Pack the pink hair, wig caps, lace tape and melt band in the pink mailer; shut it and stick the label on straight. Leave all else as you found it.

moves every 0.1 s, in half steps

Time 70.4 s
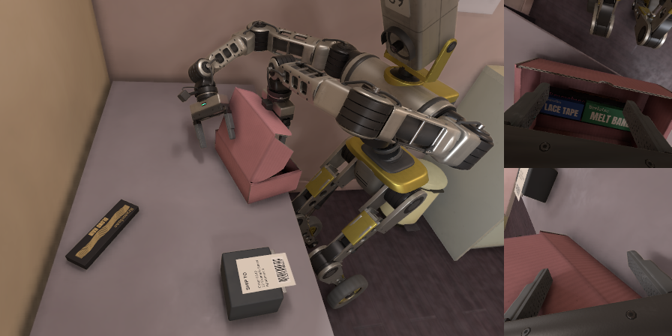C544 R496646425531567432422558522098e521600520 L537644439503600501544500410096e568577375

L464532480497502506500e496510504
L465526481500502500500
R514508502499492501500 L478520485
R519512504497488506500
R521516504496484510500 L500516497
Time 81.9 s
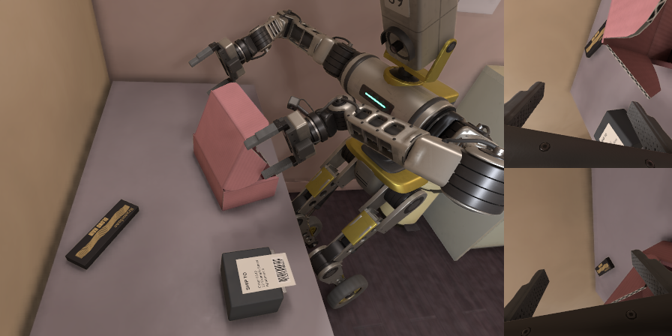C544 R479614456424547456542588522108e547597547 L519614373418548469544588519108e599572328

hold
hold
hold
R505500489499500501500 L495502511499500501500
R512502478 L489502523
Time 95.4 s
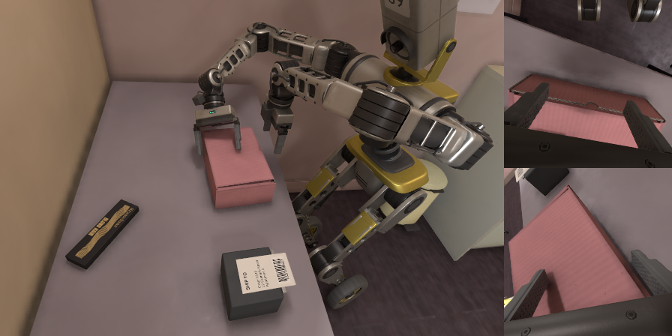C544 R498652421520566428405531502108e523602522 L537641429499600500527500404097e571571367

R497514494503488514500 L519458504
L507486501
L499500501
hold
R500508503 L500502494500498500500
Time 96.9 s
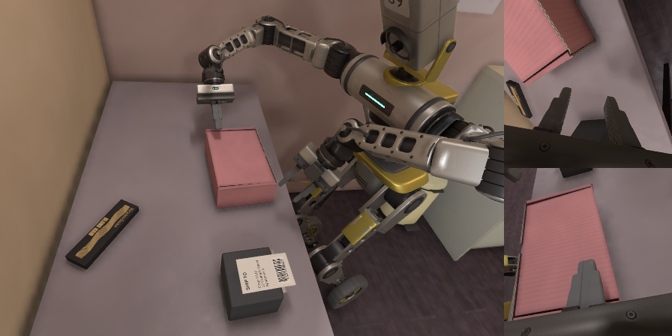C544 R496640435519567428403501475000e529599531 L545644376446584495574545451044e610568324

L513518369533452547500
L514518368533458544482
L516516372533464541500e673610479
L517516376529470536500e654592505
L515512396526476530500
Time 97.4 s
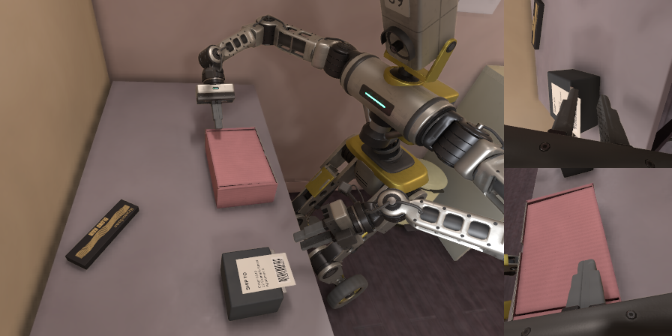C544 R496641435519567428403501475000e529599531 L549649343420559492559580497026e653596312

R500500500 L509506426522480526500
L506502462515488516500
hold
hold
hold
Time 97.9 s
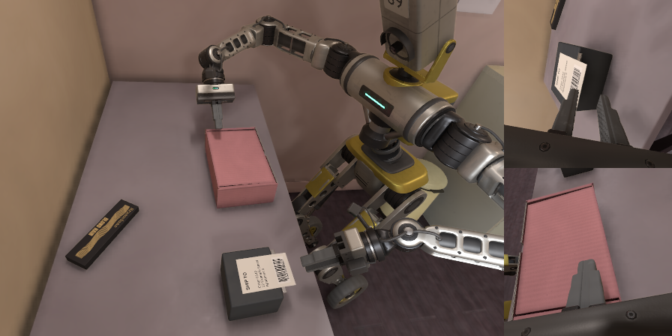C544 R496641435519567428403501475000e529599531 L550650333414550491549587511026e663600315

hold
hold
L481500496
L466502493
L460504490
L463502490
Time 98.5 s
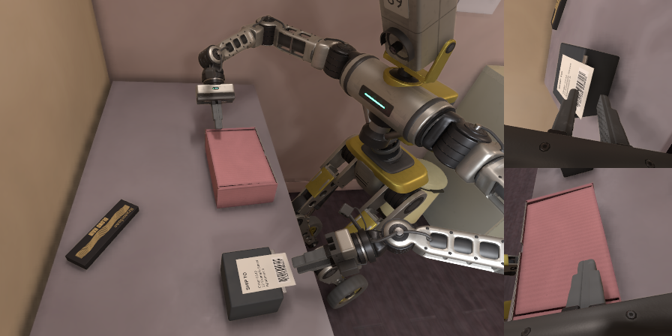C544 R496641435519567428403501475000e529599531 L544650331414550491549587511026e656599313

L466500493
L470500494500500500474
L483496495
L494492497
L501502499
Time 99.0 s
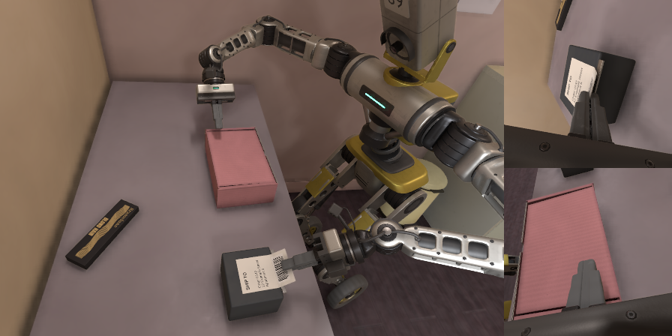C544 R496640435519567428403501475000e529599531 L538648330413549491548587511000e650598312

L503498500
hold
L503496500
L507480501
L514458502
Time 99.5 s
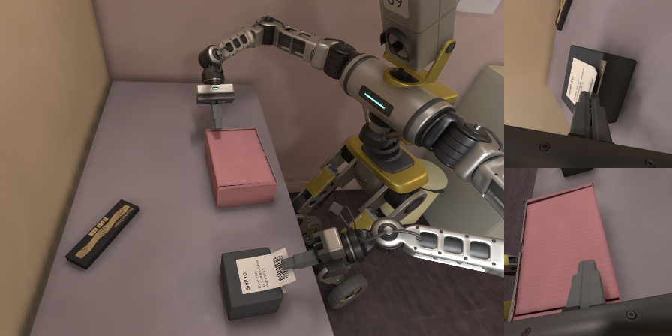C544 R496641435519567428403501475000e529599531 L539647330414550491549587511000e651597312

L526440505
L531434507
L533440509
L529452508
L517474505
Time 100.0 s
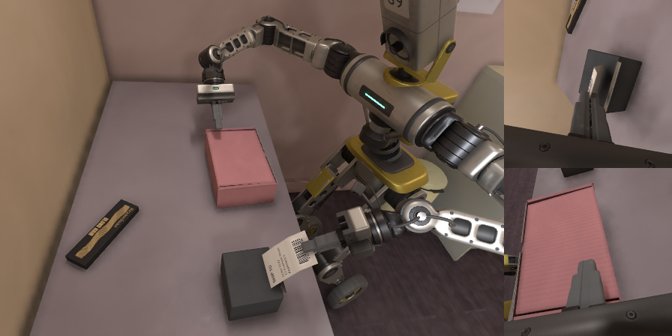C544 R496641435519567428403501475000e529599531 L546631332414550491549587511000e662597315

hold
hold
L499500499
L497500503
L492498523
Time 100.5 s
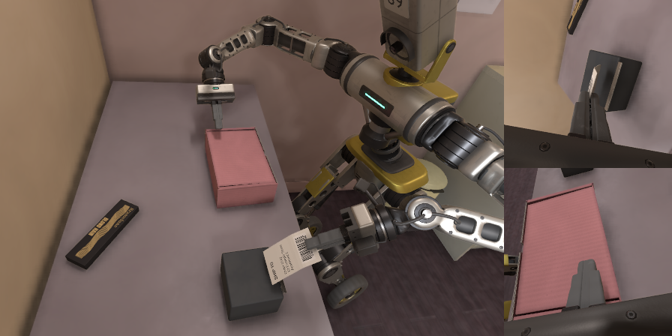C544 R496641435519567428403501475000e529599531 L547630332414550491549587511000e663597315

L482496549
L470496579500500497500e419462481
L462496599e386450484
L458492612
L459494615501498499500
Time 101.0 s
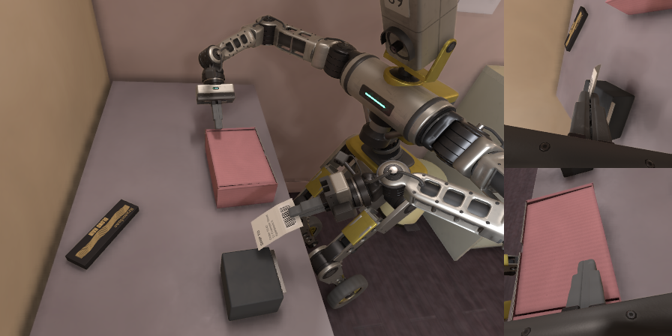C544 R496641435519567428403501475000e529599531 L539629353414551491550586511000e639587312

L457492616
L459494617501500496500e344462546
L459494617e352464564
L457492616e364472578
L457494616501500499500e378482586
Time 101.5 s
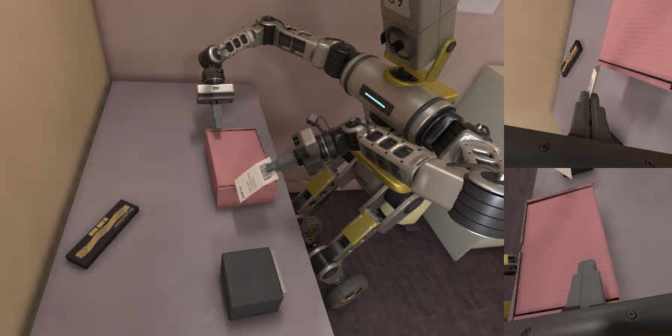C544 R496641435519567428403501475000e529599531 L529627381416553490551585512000e599578325

L457492616e391488596
L459492617500500497500e406492601
L459496615e420498603
L467512600e437508591
L477530577
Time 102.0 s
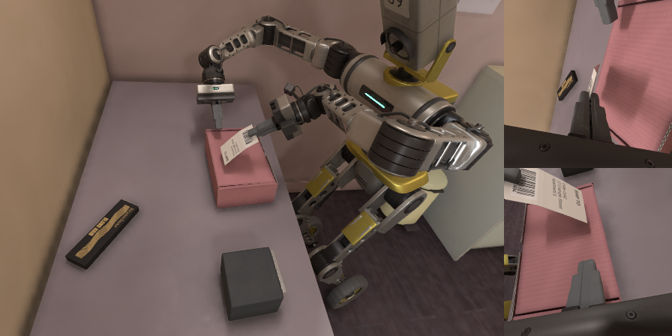C544 R496641435519567428403501475000e529599531 L517627414417554490553584513000e575577351

L497552544
L515564516
L524562506
L523554505
L517548505
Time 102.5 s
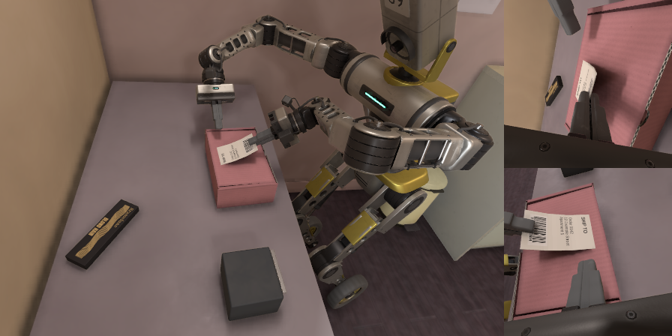C544 R496641435519567428403501475000e529599531 L520641421416554490553584513000e570586359

L511540502e493518513
L507524501
hold
hold
hold
